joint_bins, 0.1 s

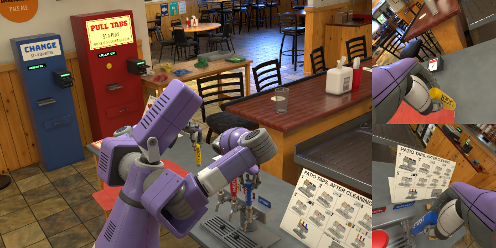R joints 138 22 -116 114 83 -92 135, 458 -90 307, 0 2 -100, 66 -75 -2, 23, tips 17 24 125, 24 64 125, 6 59 125, -10 42 58. L joints 91 66 -56 114 56 -94 64, 503 323 336, 0 -1 -100, -91 -42 0, 22, tips 15 -27 124, 23 -64 125, 6 -64 125, -10 -43 55. Torso joints 482. Base. Camera -504 -1070 1143, 52 77 -37, 80 -59 -8

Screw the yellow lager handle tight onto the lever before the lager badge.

128 128 128 128 128 128 128 23 127 127 128 128 128 128 128 128 128 128 128 129 128 128 128 128 128 128 128 19 128 128 128 128 128 128 128 128 128 128 128 128 128 128 128 128
